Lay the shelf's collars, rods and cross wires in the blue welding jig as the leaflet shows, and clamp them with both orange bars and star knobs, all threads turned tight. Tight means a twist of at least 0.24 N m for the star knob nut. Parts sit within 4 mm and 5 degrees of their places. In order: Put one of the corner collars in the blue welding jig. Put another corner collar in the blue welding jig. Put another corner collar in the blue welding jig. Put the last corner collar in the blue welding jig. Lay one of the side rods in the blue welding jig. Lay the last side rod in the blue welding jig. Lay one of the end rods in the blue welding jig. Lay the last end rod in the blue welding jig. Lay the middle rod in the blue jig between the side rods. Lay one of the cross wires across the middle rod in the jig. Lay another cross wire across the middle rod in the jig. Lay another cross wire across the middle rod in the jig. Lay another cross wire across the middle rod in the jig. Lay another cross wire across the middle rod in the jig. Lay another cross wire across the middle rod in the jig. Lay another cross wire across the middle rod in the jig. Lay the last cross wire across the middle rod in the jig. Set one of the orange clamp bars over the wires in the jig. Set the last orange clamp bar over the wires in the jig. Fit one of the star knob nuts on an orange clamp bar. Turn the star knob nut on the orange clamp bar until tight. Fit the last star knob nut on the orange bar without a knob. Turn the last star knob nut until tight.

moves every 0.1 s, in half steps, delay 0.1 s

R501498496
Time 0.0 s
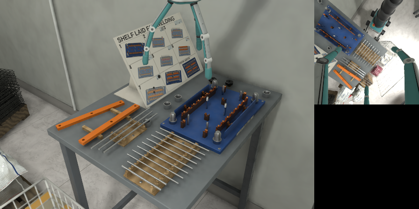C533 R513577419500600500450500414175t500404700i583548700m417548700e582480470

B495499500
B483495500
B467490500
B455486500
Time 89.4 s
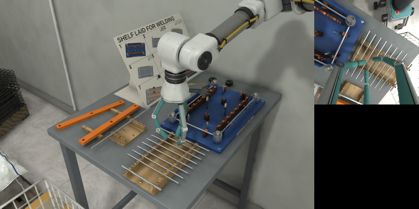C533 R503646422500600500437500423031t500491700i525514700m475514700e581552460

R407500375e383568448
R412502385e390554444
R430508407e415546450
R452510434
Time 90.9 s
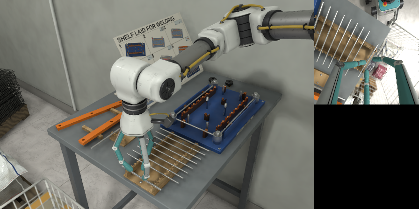C533 R482648396500600500437500423031t500491700i525514700m475514700e557566447

R501506498
R501516496501498502500
R501526496
R501528496
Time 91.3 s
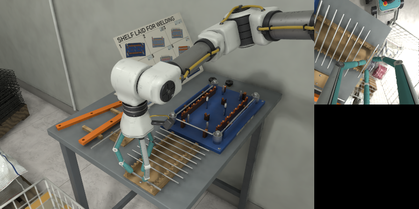C533 R482651395500600500437500422031t500491700i525514700m475514700e557567447

R501524498500500500500
R501516498
R502508499
hold
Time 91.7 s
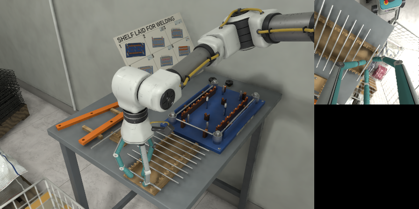C533 R482655395500600500437500422031t500491700i525514700m475514700e557568447

hold
hold
Rt500505498i497498500m503499500
hold
Rt500505498i497498500
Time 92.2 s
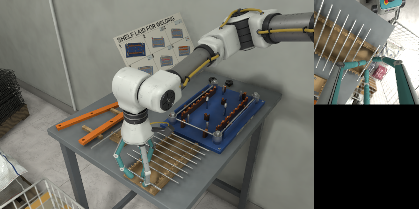C533 R482655395500600500437500422025t500495698i523513700m477513700e557568447

Rt500504498i497498499m502498500
Rt500505498i496498499m502498500
Rm503498500
hold
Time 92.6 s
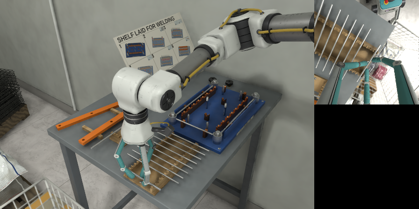C533 R482655395500600500437500422022t500497697i520513700m479513700e557568447

Ri497496500m503497500
Ri498496499m503496499
Rt500504499
Ri498496499m502496499
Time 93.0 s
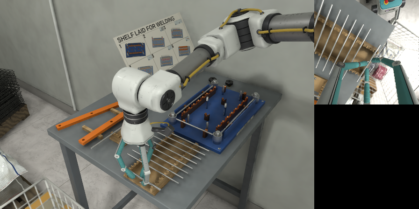C533 R482655395500600500437500422020t500497697i520512700m480512700e557568447

hold
hold
R501482498
R503466497
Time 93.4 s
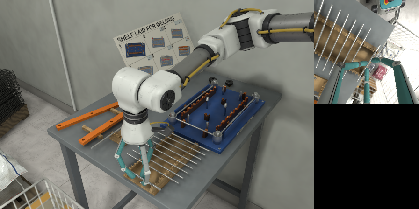C533 R482654395500600500437500422020t500497697i520512700m480512700e557568447

R505444503
R513434511
R529436532499500502500
R548446556497500503500
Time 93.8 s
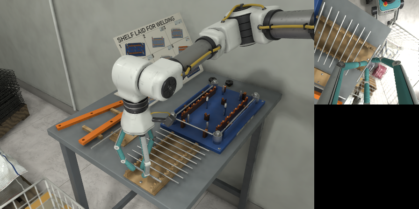C533 R483645397500600500437500422020t500497697i520512700m480512700e559564449

R571462583495500503500
R587476603493500504500
R596486613491500506500
R599492619491500506500
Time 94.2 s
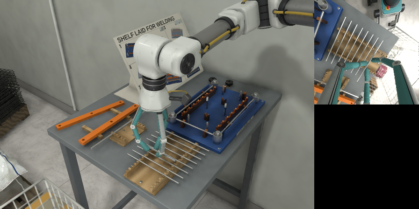C533 R496640413496600496437495422020t500497697i520512700m480512700e579553459

R602496620491500506500
R602496620489500507500
R600496621489500507500e627404504
R599496619490500509500
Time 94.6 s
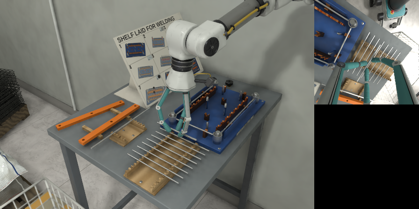C533 R513640434492599490438487423020t500496697i520512700m480512700e602535463

R599498619490500509500
R600498621490500509500
R600498623490500509500
R600498623490500509500
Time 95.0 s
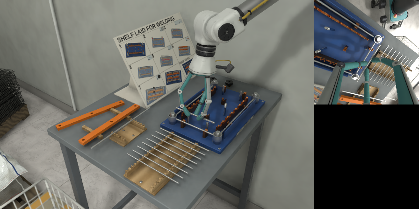C533 R530640454487598484439479424020t500496698i520512700m480512700e620522460

R602498620490500509500
R600496621489500507500e556498485
R599496619489500507500
R599498619491500506500
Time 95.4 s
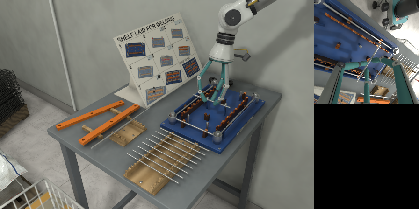C533 R547640475482596478440471426020t500496698i520512700m480512700e631519456

R599498619491500506500
R599500617493500506500
R594500614493500506500
R587502603
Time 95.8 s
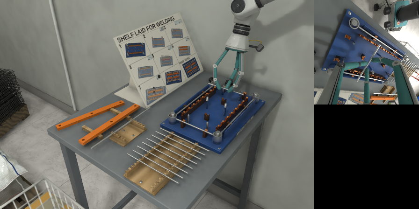C533 R564640495478594473441465428020t500496698i520512700m480512700e635524456

R567508582497498503500
R545512554
R524510529
R511504510
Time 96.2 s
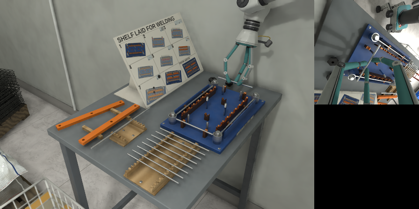C533 R573642507476593471442462428020t500496698i520512700m480512700e633529457

hold
hold
hold
hold
hold
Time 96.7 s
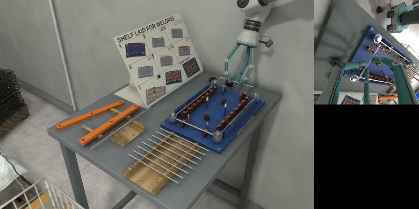C533 R574642507477593471442463428020t500496698i520512700m480512700e633529457

R498498494
R497498495
hold
hold
hold
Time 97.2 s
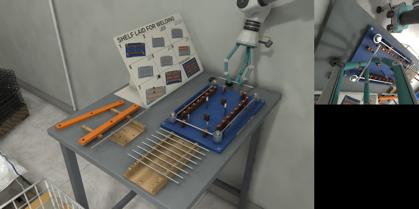C533 R573643507477593471442463428020t500496698i520512700m480512700e633529457

hold
R499504498
R499514498499502502500
R499524498
R499532498
R499532498
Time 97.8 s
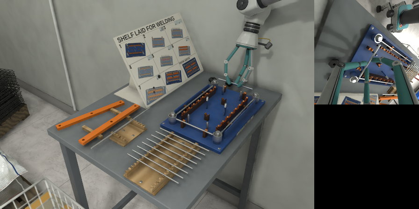C533 R573646507475592471442462428020t500496698i520512700m480512700e632531458

R499532496
R501524496
R501516496
hold
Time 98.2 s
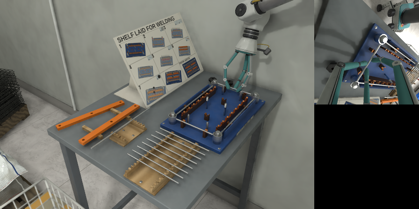C533 R573651507475592471442462428020t500496698i520512700m480512700e630534459

hold
hold
R501498496t500495502i502501500m498501500
hold
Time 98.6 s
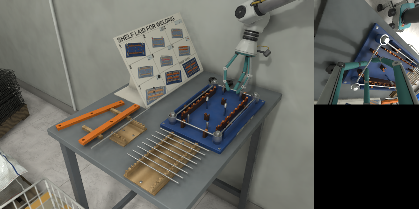C533 R573652507475592471442462428020t500496698i520512700m480512700e629534459

Rt500495502
Rt500496501i502501500m498501500
Ri502501500m498501500
Rt500499500i503501500m498501500
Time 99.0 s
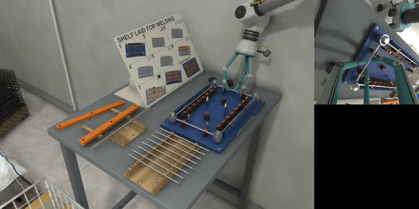C533 R573652507475592471442462428030t500489700i523513700m477513700e629534459

Rt500502500i502501500m498501500
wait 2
R502480499501502498500
R501462502501504498500
R486446495501508498500
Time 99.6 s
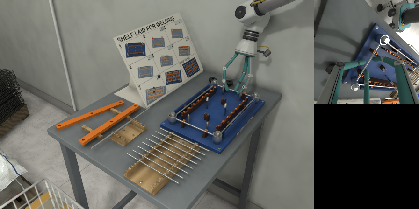C533 R573651507476593471441462429031t500491700i524514700m476514700e630533459

R464444482503514497500
R431452464505524497500
R401464447507532494500
R379478434506542492500
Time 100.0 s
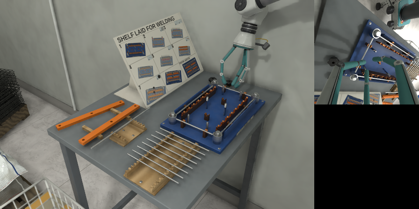C533 R566643505475594476434465434031t500491700i524514700m476514700e632526457

R367490425506550492500
R359496421508556490500
R359498419507560488500
R357498420507564488500
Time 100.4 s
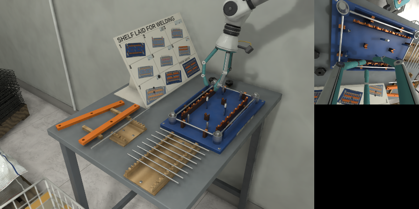C533 R544641494476596487415472455031t500491700i524514700m476514700e624520458

R357498420505566486500
R357498420505568486500
R358498422502568485500
R358498423500568485500
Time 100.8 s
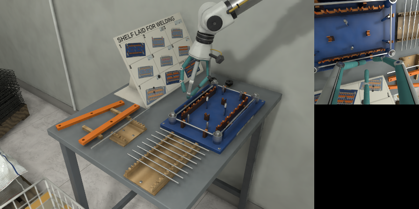C533 R519641482482598498402482489031t500491700i524514700m476514700e609526461

R359498425500568485500
R359498427498566486500
R359498425498562486500
R361498427497558488500e349616459
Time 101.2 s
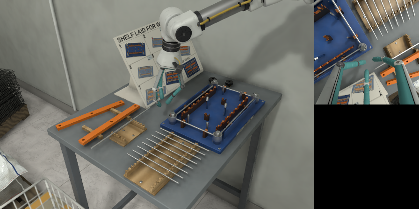C533 R495642470492600503404491528031t500491700i525514700m476514700e587547461

R363500426495552489500
R375508433496544493500
R394520441498534494500
R427534457499524496500
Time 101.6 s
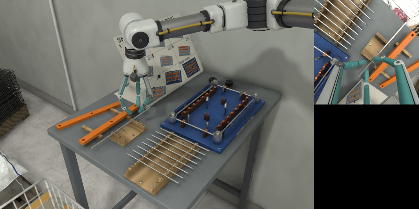C533 R472643458499600501417499555031t500491700i525514700m476514700e563562451

R456538472499516498500
R482528488500510500500
hold
R501502498
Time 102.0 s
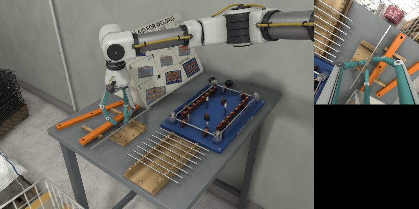C533 R464649454501600500422501563031t500491700i525514700m476514700e556566446

hold
hold
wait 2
R506496498
R506496500
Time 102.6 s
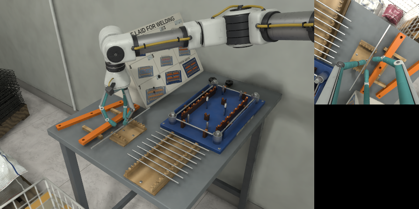C533 R464649454500600500423500563031t500491700i525514700m476514700e556566446

hold
hold
R503496497
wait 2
R501504498
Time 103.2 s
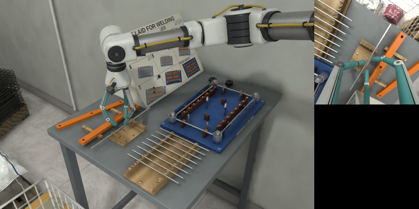C533 R464649454500600500423500563031t500491700i525514700m476514700e556566447

R501514498
R501522498
R501522498
R502518499
